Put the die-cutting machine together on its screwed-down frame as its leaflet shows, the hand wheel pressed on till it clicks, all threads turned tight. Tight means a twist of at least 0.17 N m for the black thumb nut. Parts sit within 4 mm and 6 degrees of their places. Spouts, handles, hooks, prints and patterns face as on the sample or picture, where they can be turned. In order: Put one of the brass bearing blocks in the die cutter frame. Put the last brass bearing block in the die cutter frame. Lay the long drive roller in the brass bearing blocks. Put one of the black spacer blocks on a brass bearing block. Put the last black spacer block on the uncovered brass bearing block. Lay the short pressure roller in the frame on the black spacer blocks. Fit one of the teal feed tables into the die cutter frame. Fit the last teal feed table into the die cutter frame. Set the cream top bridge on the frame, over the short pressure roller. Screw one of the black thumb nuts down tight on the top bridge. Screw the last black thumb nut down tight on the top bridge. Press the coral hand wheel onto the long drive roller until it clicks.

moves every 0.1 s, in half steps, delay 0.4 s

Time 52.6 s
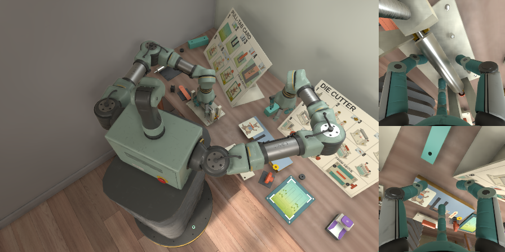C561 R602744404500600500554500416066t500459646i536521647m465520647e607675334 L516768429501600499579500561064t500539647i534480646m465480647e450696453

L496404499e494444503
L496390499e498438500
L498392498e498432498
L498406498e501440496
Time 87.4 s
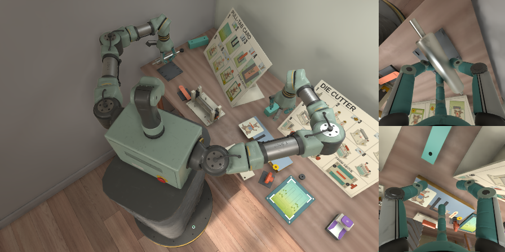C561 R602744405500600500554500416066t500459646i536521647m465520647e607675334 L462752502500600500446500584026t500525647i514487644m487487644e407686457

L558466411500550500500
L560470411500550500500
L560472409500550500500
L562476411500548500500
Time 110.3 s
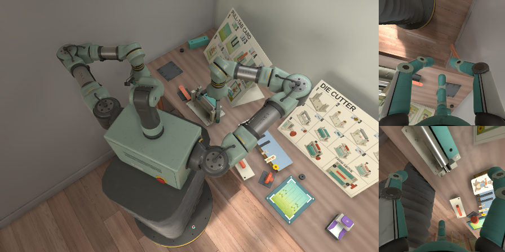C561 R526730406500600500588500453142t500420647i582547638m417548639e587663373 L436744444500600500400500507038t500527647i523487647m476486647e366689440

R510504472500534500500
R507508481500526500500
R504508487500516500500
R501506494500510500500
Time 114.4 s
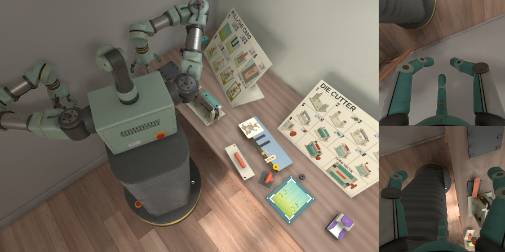C561 R442730457500600500599500489142t500420647i582547638m417548639e506666484 L345744417500600500431500428038t500527647i523487647m476486647e301689363

R504498498500608500500 L504496498
R501498498502622501500
R501498498502628501500
R501498498500632500500
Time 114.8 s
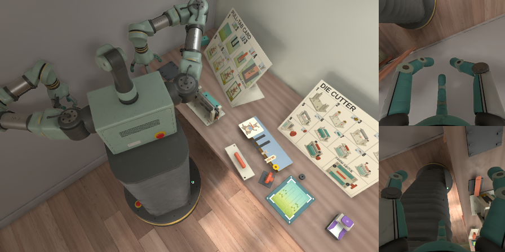C561 R442730457500600500598499479142t500420647i582547638m417548639e506667485 L344744417500600500431500428038t500527647i523487647m476486647e301689363

R501498498500632500500
R503498500500632500500
R503498500500632500500
R503498497500632500500
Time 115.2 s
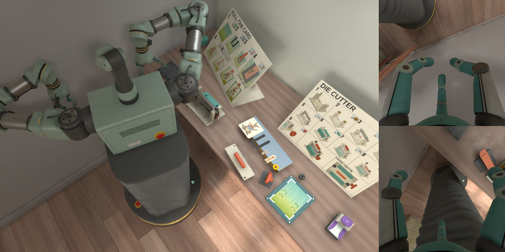C561 R442730457500600500565500424142t500420647i582547638m417548639e506670485 L344744417500600500431500428038t500527647i523487647m476486647e301689363

R503498497500632500500
R503498497500628500500
R501498498500620500500
R501498498500602500500
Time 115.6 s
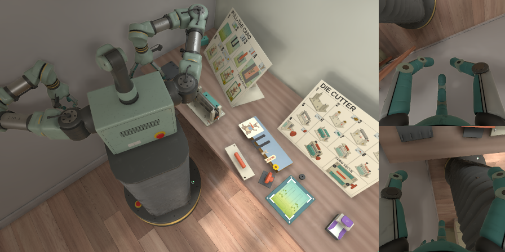C561 R442730457500600500496500400142t500420647i582547638m417548639e505675486 L344744417500600500431500428038t500527647i523487647m476486647e301689363

R504498501500580500500
R514500512500556500500
R526504528500540500500
R544508551500536500500
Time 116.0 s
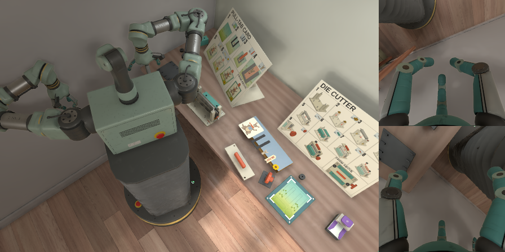C561 R442730457500600500430500429142t500420647i582547638m417548639e504680487 L344744417500600500431500428038t500527647i523487647m476486647e301689363

R559514572500538500500
R572518585500544500500
R576522592500546500500
R578522593503548500500
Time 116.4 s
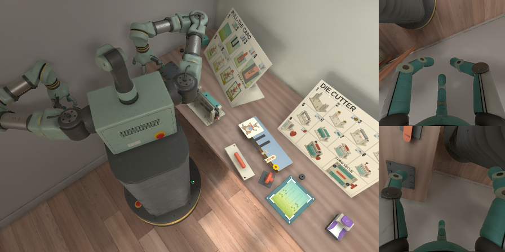C561 R443731459500600500408500461142t500420647i582547638m417548639e506683487 L344744417500600500431500428038t500527647i523487647m476486647e301689363

R578524593503548500500
R576524592501548498500
R576526592500548500500
R575524594500548500500
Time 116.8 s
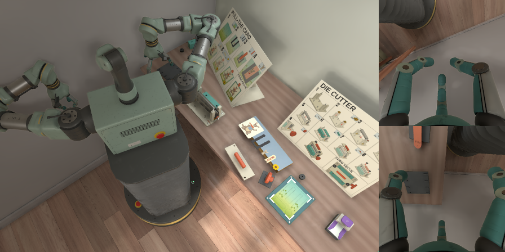C561 R453734472500600499401500484142t500420647i582547638m417548639e522686483 L345744417500600500431500428038t500527647i523487647m476486647e301689363

R577524595503548500500
R576526592501548498500
R576526592503548500500
R576526592502550501500
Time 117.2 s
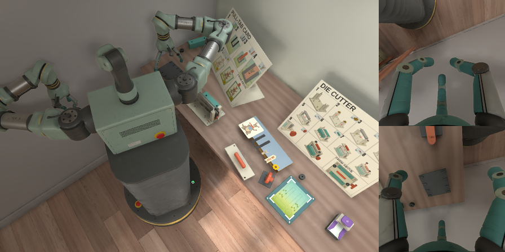C561 R466738487500600499401500511142t500420647i582547638m417548639e535688478 L345744417500600500431500428038t500527647i523487647m476486647e301689363

R576524592502550501500
R576524592501548498500e505502497
R575524594501548498500e495502503
R574524592501548498500
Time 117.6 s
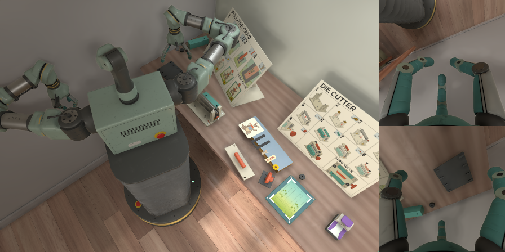C561 R478742503500600499407500538142t500420647i582547638m417548639e542690474 L345744417500600500431500428038t500527647i523487647m476486647e301689363

R574522592501548498500
R575524591501548498500
R575522591501548498500
R569518583503544500500
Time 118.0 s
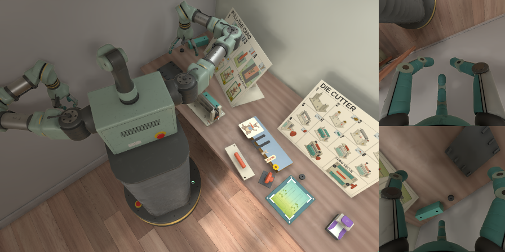C561 R491747519500600499422500562142t500420647i582547638m417548639e544692472 L345744417500600500431500428038t500527647i523487647m476486647e301689363

R561514573503538500500
R547510556503530500500
R534506540501522498500
R523502525501514498500
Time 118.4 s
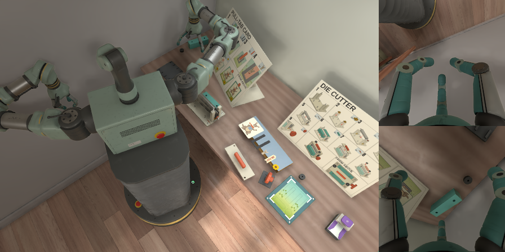C561 R504752536500600499445501583142t500420647i582547638m417548639e538693476 L345744418500600500431500428038t500527647i523487647m476486647e301689363

R514498515501508498500
hold
R502496501502502501500
hold
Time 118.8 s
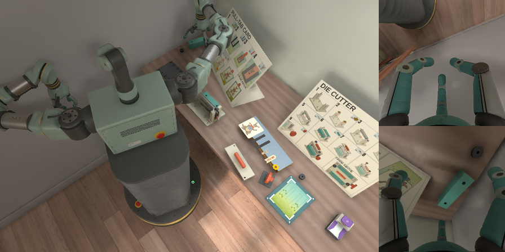C561 R512754545500600500459500591142t500420647i582547638m417548639e534694478 L345744418500600500431500428038t500527647i523487647m476486647e301689363

hold
hold
hold
hold
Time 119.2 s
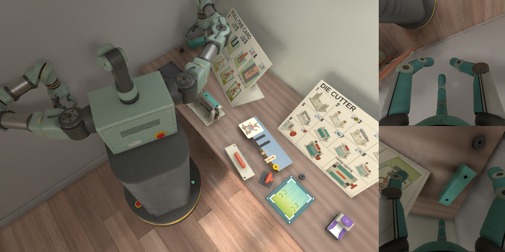C561 R514754548500600500462500592142t500420647i582547638m417548639e532694479 L345744418500600500431500428038t500527647i523487647m476486647e301689363

R497496495
hold
hold
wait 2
R498516496
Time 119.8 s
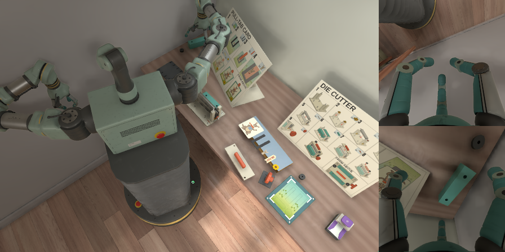C561 R513754548500600500462500593142t500420647i582547638m417548639e532694479 L345744418500600500431500428038t500527647i523487647m476486647e301689363

R497534495
R497552495
R497558495
R498550496
R500540497
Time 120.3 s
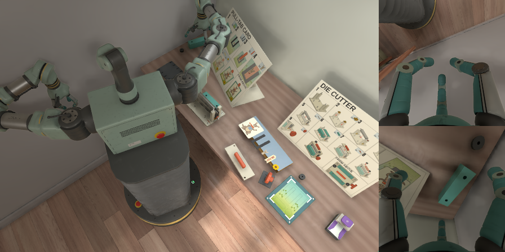C561 R513755547500600500462500593142t500420647i582547638m417548639e532694479 L345744418500600500431500428038t500527647i523487647m476486647e301689363

R500526497
R500516497
hold
hold
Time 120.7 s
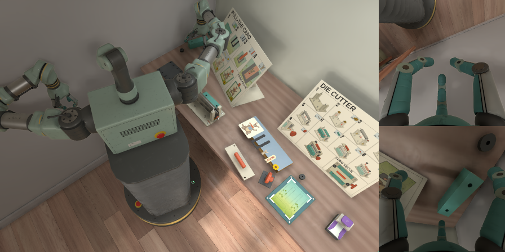C561 R512764547500600500462500592142t500420647i582547638m417548639e531699479 L345744418500600500431500428038t500527647i523487647m476486647e301689363

hold
hold
Ri495497504m507496505
Ri491495505m509495505
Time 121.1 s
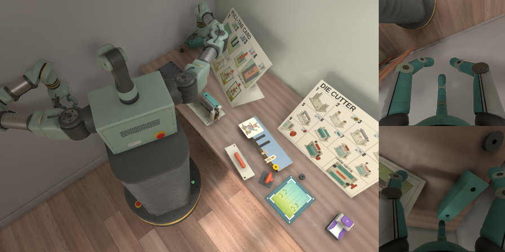C561 R512768547500600500462500592142t500420647i582547638m417548639e531701479 L345744418500600500431500428038t500527647i523487647m476486647e301689363

Ri491495505m509495505
Ri491495504
Ri491495504m505497502
Ri491495503
Rt500499500i490495503m505498502
Rt500498500i490496503
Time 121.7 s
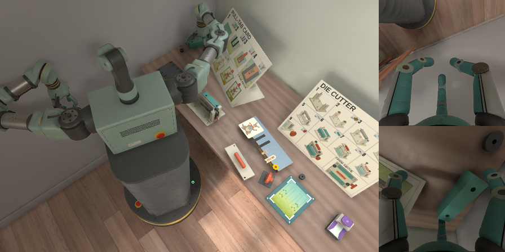C561 R512768547500600500462500592142t500420647i574543643m425543644e531701479 L345744418500600500431500428038t500527647i523487647m476486647e301689363

Ri489497503
R500498497500500497500i488499503
Ri489499503
Rm507499502
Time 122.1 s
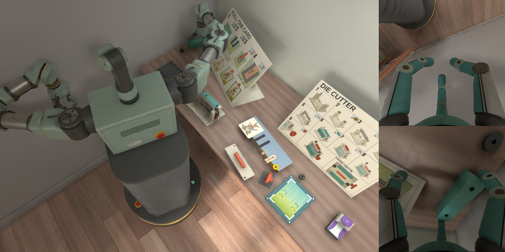C561 R512768547499600500462500592142t500420647i570539644m426541644e531701479 L345744418500600500431500428038t500527647i523487647m476486647e301689363

hold
R503498497500500500500
hold
hold
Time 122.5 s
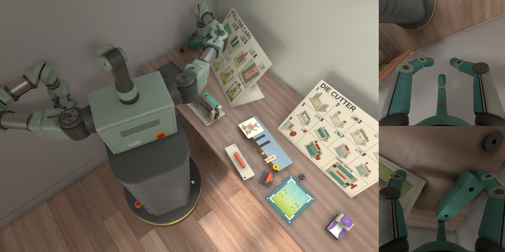C561 R512767547500600500462500592142t500418647i569539645m425541644e531701479 L345744417500600500431500428038t500527647i523487647m476486647e301689363

R500486497 L493478502500496500500
R500470497 L483456504500490500500
R500444497 L471420509500480500500
R500428497 L463394513500472500500
R500426497 L459372514500468500500
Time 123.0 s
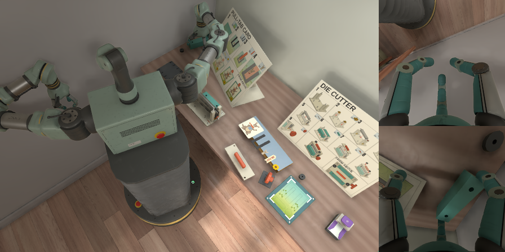C561 R512768547500600500462500592142t500418647i569539645m425541644e531701479 L345744418500600500431500428038t500527647i523487647m476486647e301689363

R498436496500498500500 L457364516500466500500
R495450488500492500500 L457360516500464500500
R490458478500484500500 L457362516500464500500
R481460460500472500500 L461370514502466501500
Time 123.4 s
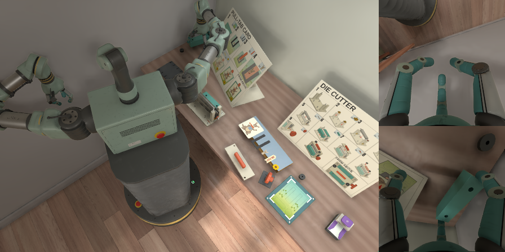C561 R513761547500600500462500592142t500418647i568539645m424542643e532698479 L341734419500600500438499422038t500527647i523487647m476486647e301684362

R473460445500462500500 L465382513502470501500
R465460433500454500500 L471406509502476501500
R463460429500452500500 L476430506500482500500
R462462425499452502500 L483456504
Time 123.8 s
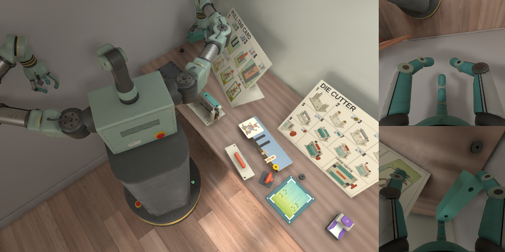C561 R512751545500600500457500590142t500418647i568539645m424542643e535692478 L333709423500600500457500410038t500527647i523487647m476486647e302672364

R462464425499452502500 L487474502500494500500
R460464426499452502500 L492486503
R460466426498452499500
R460466426498452499500 Lm496497501
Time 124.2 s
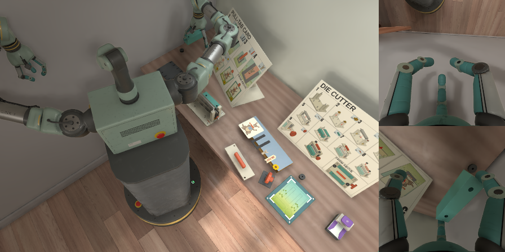C561 R506745535501600500436500577142t500418647i568539645m424542643e542689473 L328694424500600500469500405038t500527647i523487647m477487646e304664365

R459468425498452499500 Lm494497501
R459468425499452502500 Lm493496501
R459468425499452502500 Lm493496501
R460470424499452502500 Lm492495501
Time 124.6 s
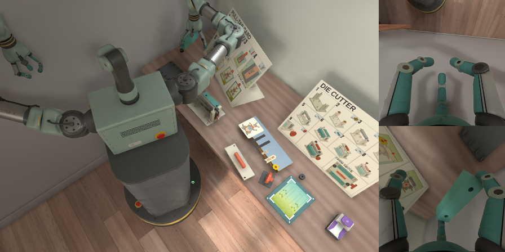C561 R501740525500600500419500559142t500418647i568539645m424542643e546688471 L327692424500600500471500404035t500527647i523487647m480489646e305663365

R460470424500452500500 Lm491495501
R460472424500452500500 Lm491494501
R459474425500452500500 Lm491494501
R459476425497452500500 L495498503m491494501
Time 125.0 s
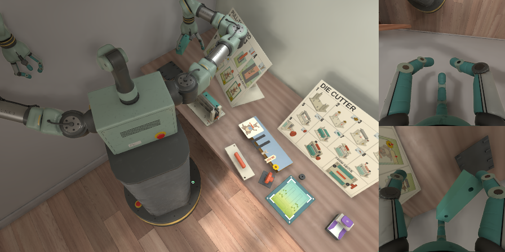C561 R494735512500600500406500535142t500418647i568539645m424542643e548685469 L327692424500600500471500404035t500527647i523487647m480489646e305663365

R459480425497454500500 Lm490494501
R462486431497458500500
R467492440500462500500 Lm490494501
R477500454500470500500 Lm489494501
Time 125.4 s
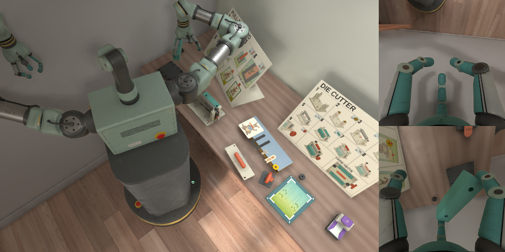C561 R487731500500600501400500508142t500418647i568539645m424542643e549683468 L327692424500600500471500404036t500527647i523487647m479488646e305663365

R483506467500478500500
R490508481499486502500 Lm489494501
R494506492
R497504497 Lm489494500
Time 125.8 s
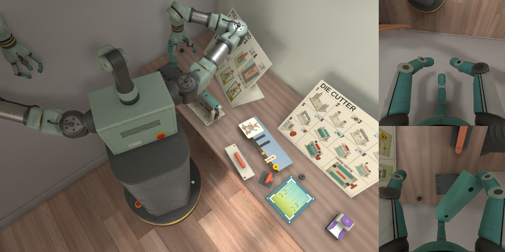C561 R481729487501600500402501480142t500418647i568539645m424542643e547682470 L327692424500600500471500404037t500527647i523487647m478487646e305663365

Lm489493500
hold
Lm488493501
hold
